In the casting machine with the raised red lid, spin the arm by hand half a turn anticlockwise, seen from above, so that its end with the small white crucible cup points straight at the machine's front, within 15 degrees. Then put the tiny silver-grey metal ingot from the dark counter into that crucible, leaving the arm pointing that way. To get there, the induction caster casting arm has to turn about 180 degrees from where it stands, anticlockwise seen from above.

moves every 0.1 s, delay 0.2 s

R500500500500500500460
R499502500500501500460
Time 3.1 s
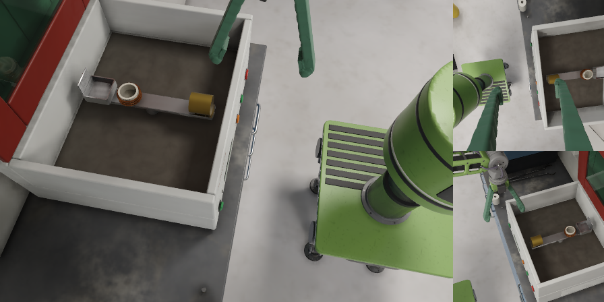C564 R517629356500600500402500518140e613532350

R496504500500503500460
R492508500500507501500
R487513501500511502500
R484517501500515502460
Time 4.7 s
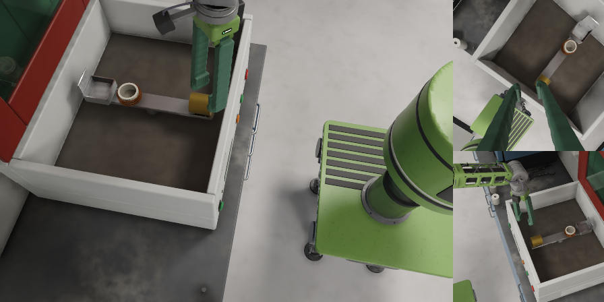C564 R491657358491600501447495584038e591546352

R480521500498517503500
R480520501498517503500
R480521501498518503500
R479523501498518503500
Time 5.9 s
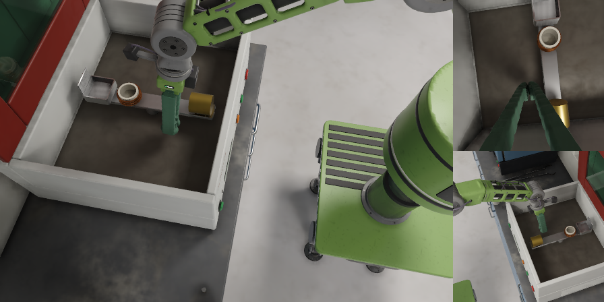C564 R467694360484599501517501599000e569573353

R509506520501500503500
R512500525501500503500
R514499531502500504500
R510499534502500505500
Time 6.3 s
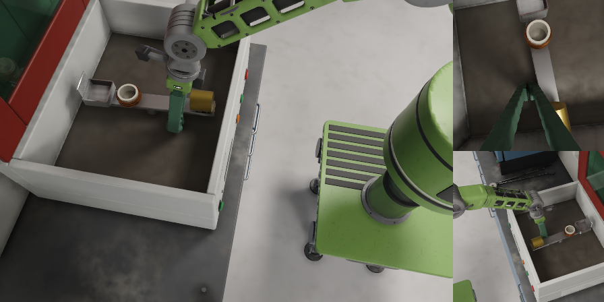C564 R470700367481598502518502598000e569573356

R506499534502500504500
R499500534502500504500
R492500534503500504500
R487500532503500504500
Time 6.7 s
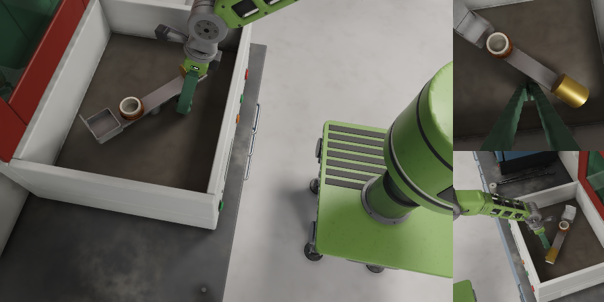C564 R473700381474597504518501598000e574567363

R482499530503501504500
R477500526502501505500
R473500522502500505500
R470500517502500505500
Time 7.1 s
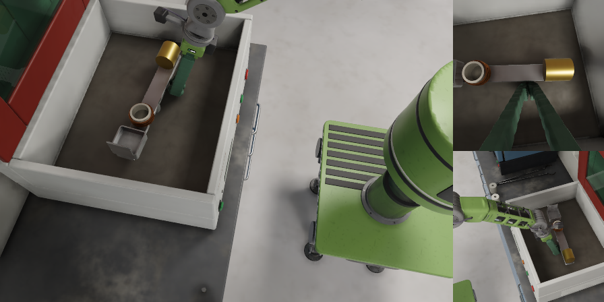C564 R467700395469595508519498598000e573570369

R469500511502500505500
R470500506502500505500
R471499501501500505500
R474500497501500505500
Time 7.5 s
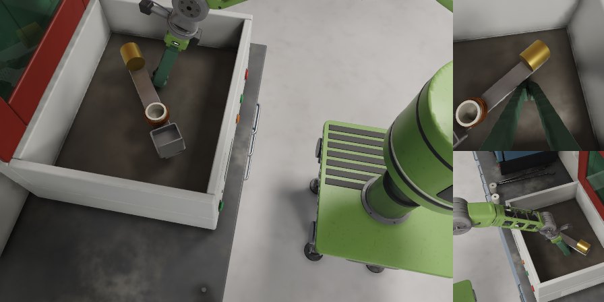C564 R454700402463592510518497598000e569578372

R477500495501500504500
R480499493500500504500
R482500492500500504500
R485500492500500503500
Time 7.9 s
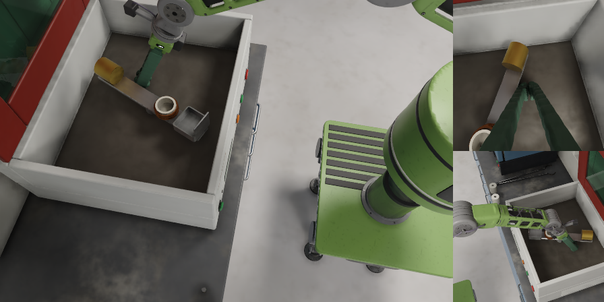C564 R443700400458590511519497598000e565586371

R488500492500500503500
R491500493
R493500494500500502500
R495500496
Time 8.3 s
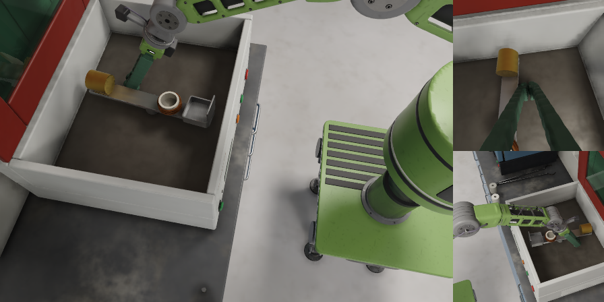C564 R437700397454588511519498598000e563591369

R497500498
R499500499
hold
hold
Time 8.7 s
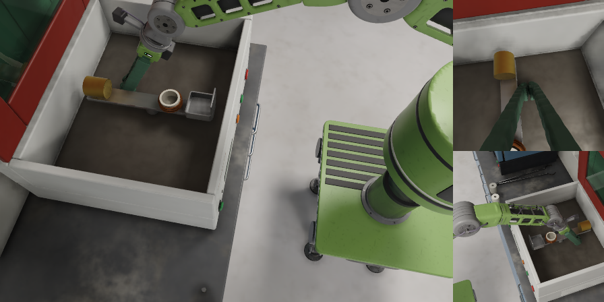C564 R435699396453588511519498598000e562592368

R501496504500500500534
R502489508
R504477510
R507467508
R511459498499501499500
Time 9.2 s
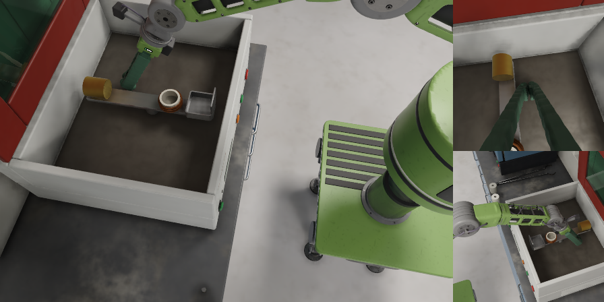C564 R436696398453588511519498598000e563591369

R515457487498503498500
R516461474496506498500
R517469463493508497500
R517475458492509495500
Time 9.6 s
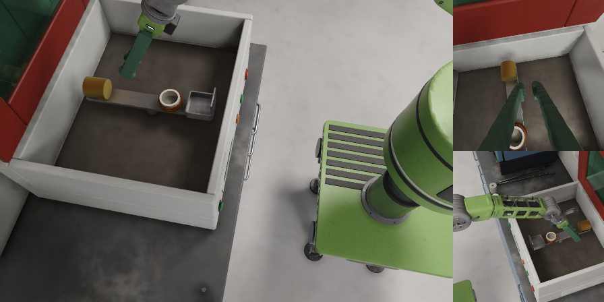C564 R441679395454588510522500598024e568578368

R517478455492509495500
R518482453492510495500
R519486451492511494500
R518490450492511494500
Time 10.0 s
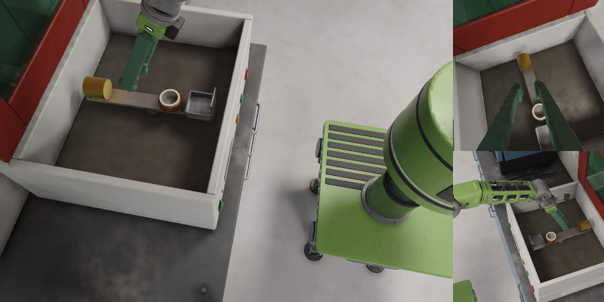C564 R448668376459591506535510593034e574567360

R519494450492511494500
R520498451492511494500
R519499451493511494500
R519501450494511494500
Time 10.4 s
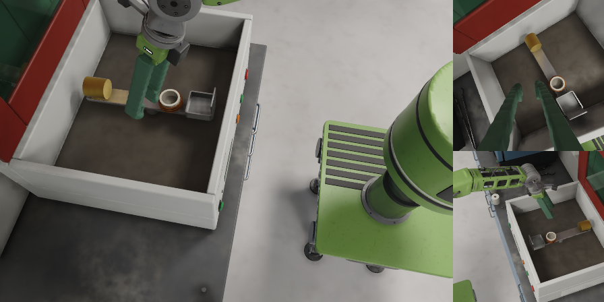C564 R457663355467594502552516584034e577561351

R519500449494511494500
R519500450494512493500
R519500451495512493500
R519501450496511493500
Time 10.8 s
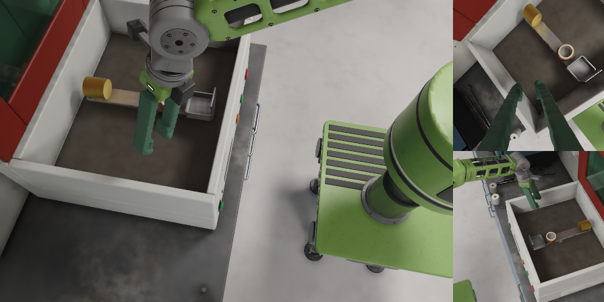C564 R465663332475597499567518572034e579559342

R519500450497512494500
R519501450497512494500
R519504451497512494500
R518510452498512494500
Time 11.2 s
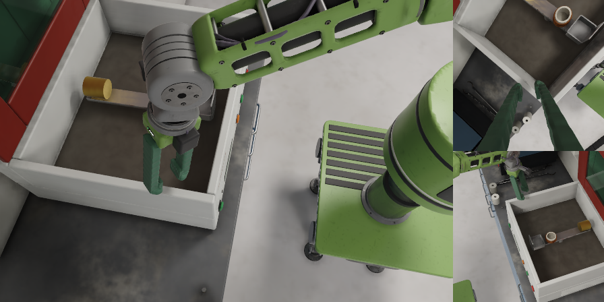C564 R473663310483599498581515557034e579560333

R517518455499511494500
R515529461499509495500
R512538467499508496500
R511543473499507497500
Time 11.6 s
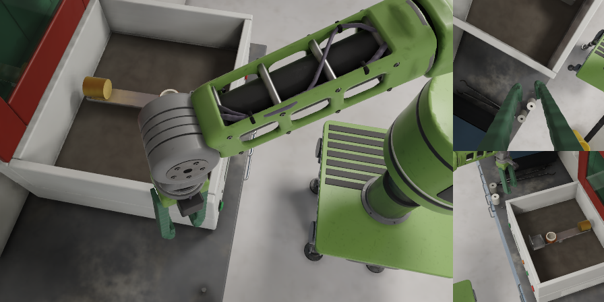C564 R481669290492600498591508542034e578565322

R510546475499506497500
R509547476500506497500
R509547476500506498500
R508546478500505499500
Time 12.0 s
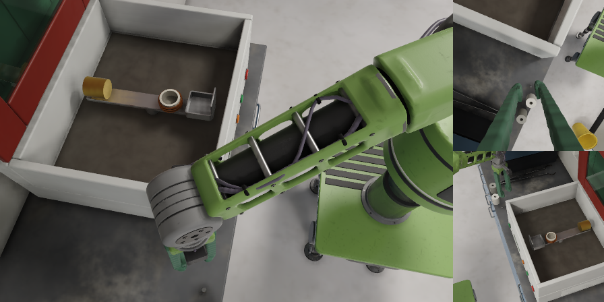C564 R485689278497600499595503532034e574575314

R507545481500504499500
R505545486500504499500
R503545491
R501541495
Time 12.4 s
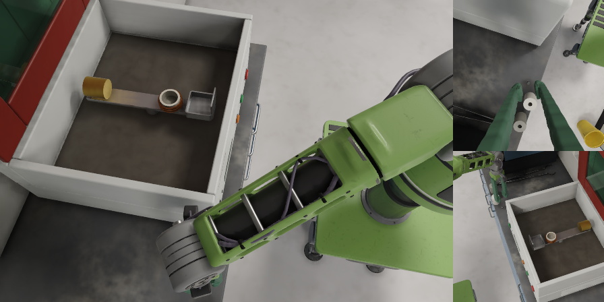C564 R489709269500600500597500525034e570588307

R500537499
R499527500
R500517500
R500507500
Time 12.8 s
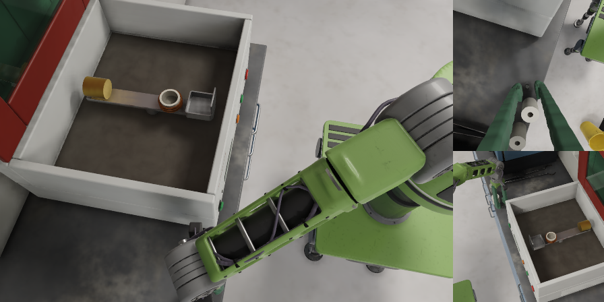C564 R489727267500600500597499523034e567600304

hold
hold
R500500500
hold
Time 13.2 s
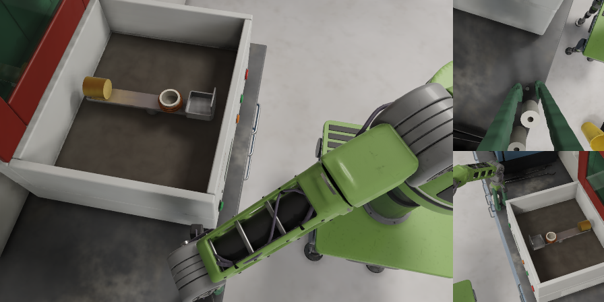C564 R489729267500600500597500523034e567602304

R499502499
R499504498
R499505498
R498505498
R499506498
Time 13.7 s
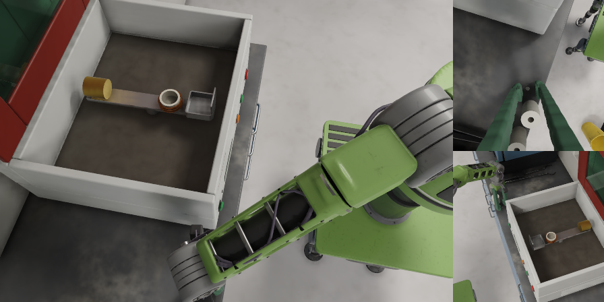C564 R489730267500600500597500523034e567603304

R500506499
R500505500
R500505500
R500500500
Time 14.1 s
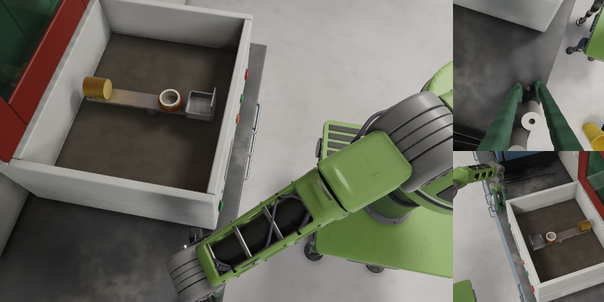C564 R489733266500600500597500523034e566606303

hold
hold
hold
hold
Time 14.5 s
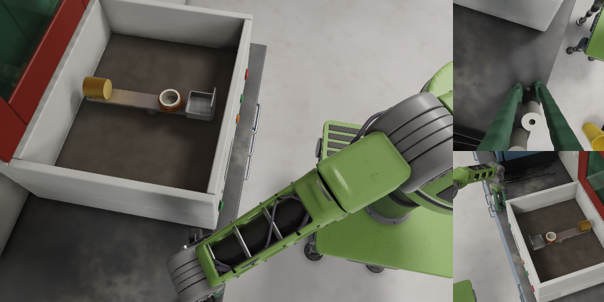C564 R488733266500600500597500523034e566607303

hold
R500500500500500500466
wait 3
R499500500
hold
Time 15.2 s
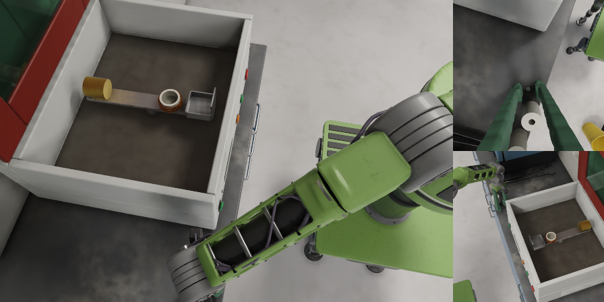C564 R489733266500600500597500523033e566606303

hold
hold
hold
hold
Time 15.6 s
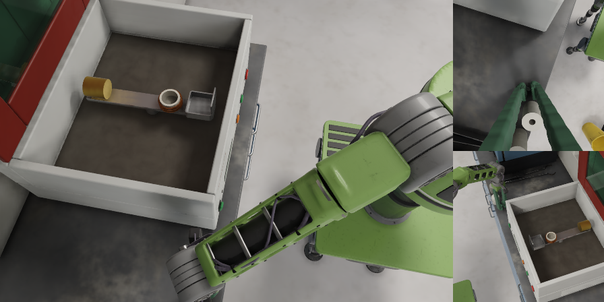C564 R488733266500600500597500523010e566607303

hold
hold
R500494500
R500487500
R500475500500501499500
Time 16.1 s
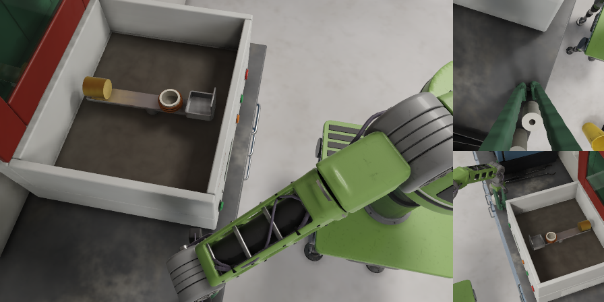C564 R488733266500600500597500523010e566607303

R501465501
R499456504
R499452508
R497452514
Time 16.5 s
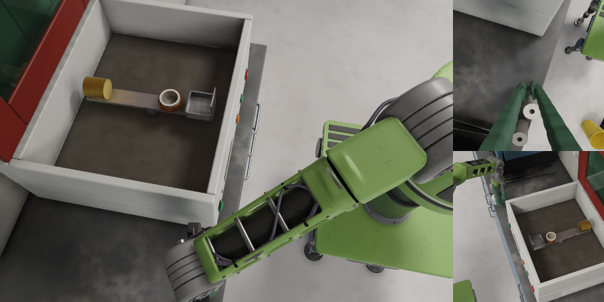C564 R488720266500600500597500523010e568600304

R497453519
R496453522
R495452523
R495453523
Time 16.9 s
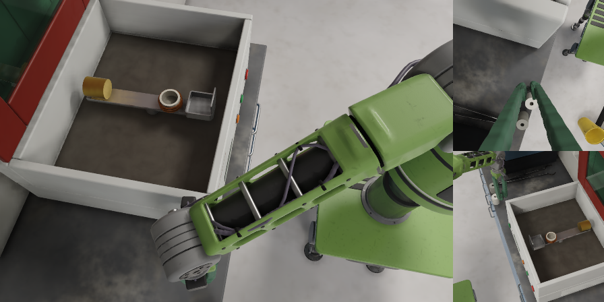C564 R487699273500600499597500523010e570586309

R495454524
R495455525
R494457528
R493465535
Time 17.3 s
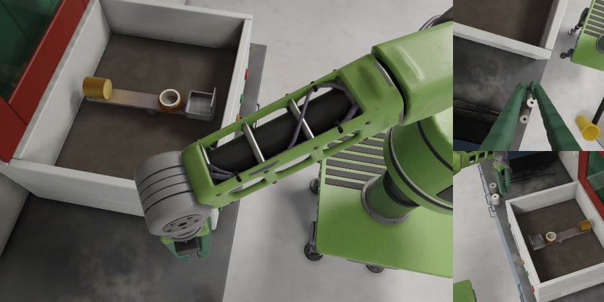C564 R485679283500600499597500523010e573576316

R492474543
R490485548
R489493550
R489499551
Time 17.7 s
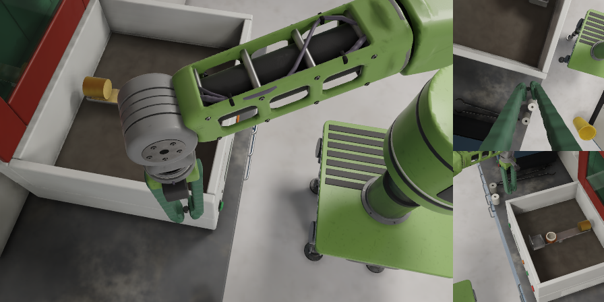C564 R482664300500600499597500523010e574570324

R489500552
R489500552
R489500551
R489500551501500501500
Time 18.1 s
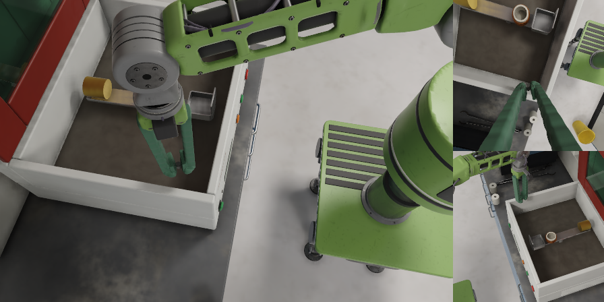C564 R477664323501600499597499522010e572569335

R489500551
R489500552
R489501552
R489501551
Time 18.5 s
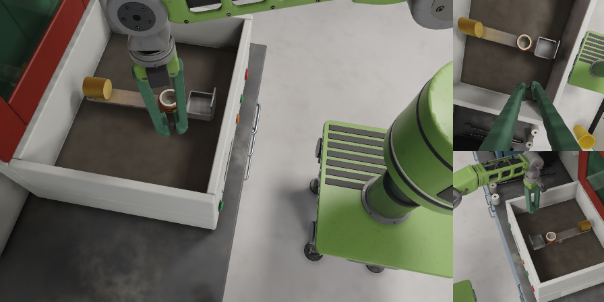C564 R473663345500600499597500523010e569572346

R489503550
R490512545
R491523539
R494532526
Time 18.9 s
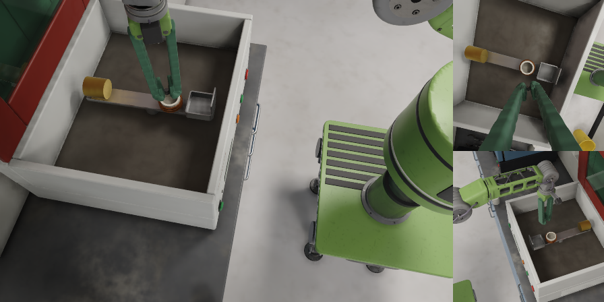C564 R468665368500600499597500523010e564582357

R497537513
R498531505
R499523501
R499515500
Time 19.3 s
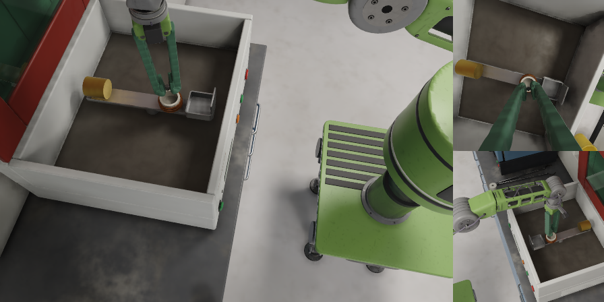C564 R466679377501600500597499523010e561592363

R500511499
R500506499
R500502500
hold
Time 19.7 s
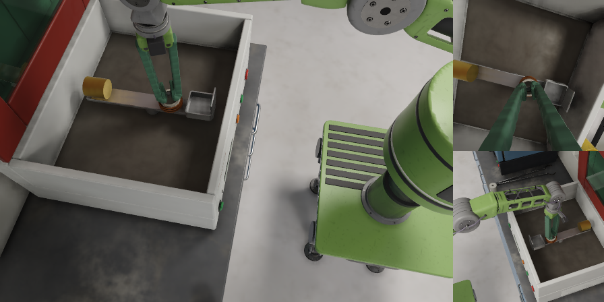C564 R466685377500600500597500523010e561593363

hold
R500500500500500500532
hold
hold
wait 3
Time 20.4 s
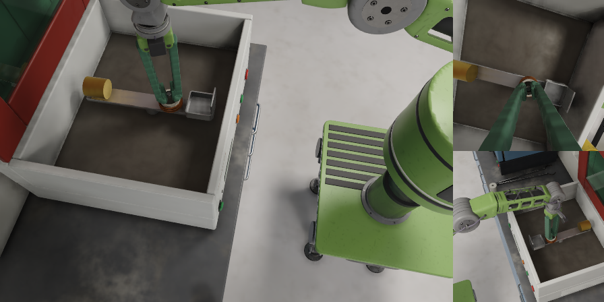C564 R466685377500600500597500523010e561593363

hold
hold
hold
hold
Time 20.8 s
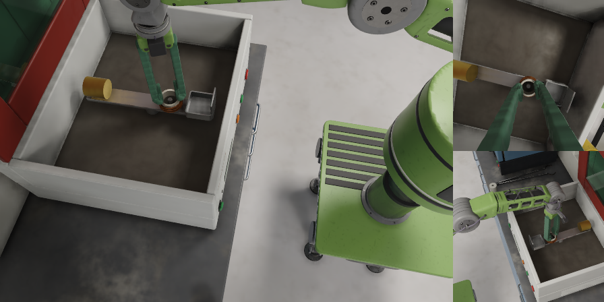C564 R466685377500600500597500523035e561593363

R500499500
R500495500
R501489500
R503480499
R504471499
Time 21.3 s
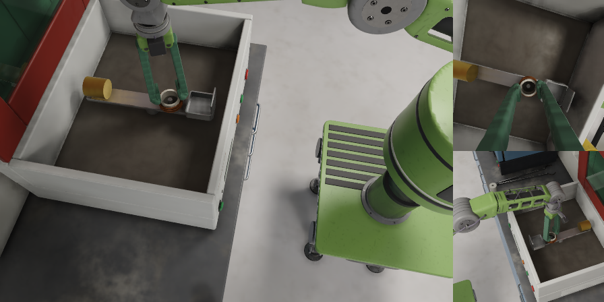C564 R466685377500600500597500523042e561592363

R505463499
R506460499
R505461499
R505467499
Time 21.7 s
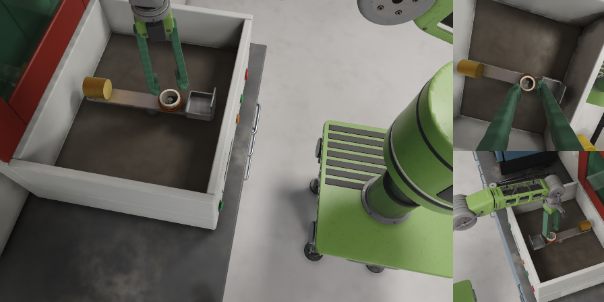C564 R468673377500600500597500523042e563586363

R503477499
R502486500
R502494500
R501499500
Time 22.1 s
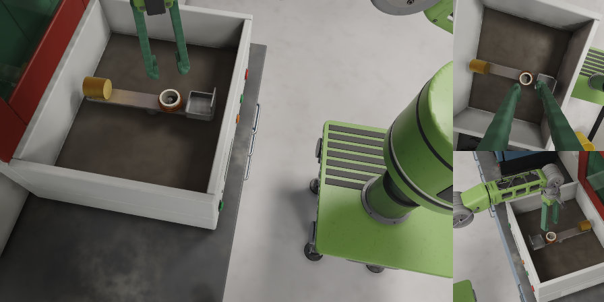C564 R469658377499600500597501523042e565582362

hold
hold
hold
hold
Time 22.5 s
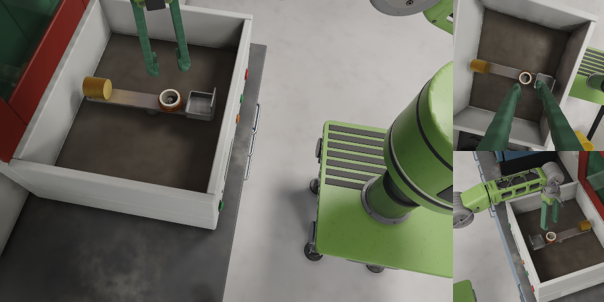C564 R470656377500600500597500523042e565583362

hold
hold
hold
hold
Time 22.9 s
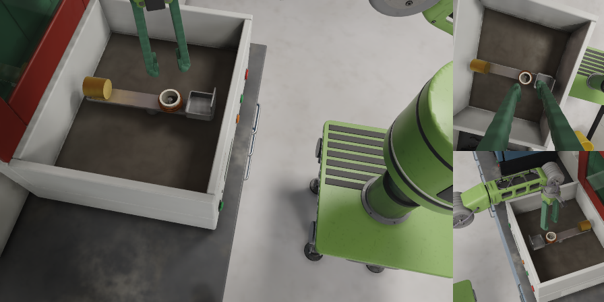C564 R470656377500600500597500523042e565583362

hold
hold
hold
hold
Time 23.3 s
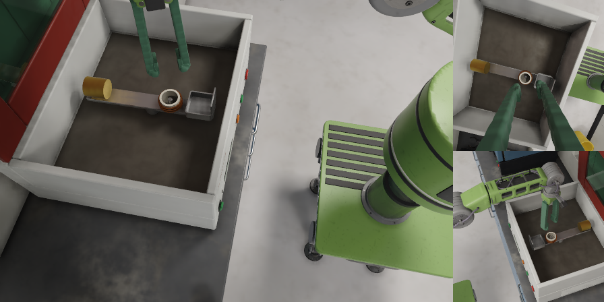C564 R470656377500600500597500523042e565583362

done
